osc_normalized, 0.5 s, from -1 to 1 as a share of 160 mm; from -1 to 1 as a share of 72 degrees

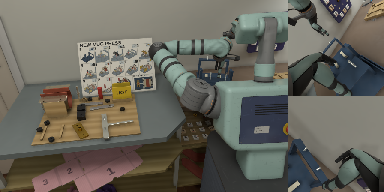R 679 -79 175, 0 0 -100, 100 0 0, 41, tips 13 2 105, 13 74 106, 5 37 63. L 473 27 135, 1 0 -100, -96 26 -1, 80, tips 13 7 104, 18 -86 105, 4 -85 106. Base. Camera -581 439 688, 84 -1 -54, -4 -100 -3

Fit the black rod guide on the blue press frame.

[-0.230, 0.104, -0.004, 0.000, 0.000, 0.000, 0.56, -0.003, 0.070, 0.001, 0.001, -0.063, 0.000, 0.000, 0.000, 0.000, 0.319, 0.249, 0.186, 0.006, 0.000, -0.394, -0.98, 0.000, 0.000, 0.000, 0.000, 0.000, 0.000, 0.000, 0.000, 0.000, 0.000, 0.000, 0.000]
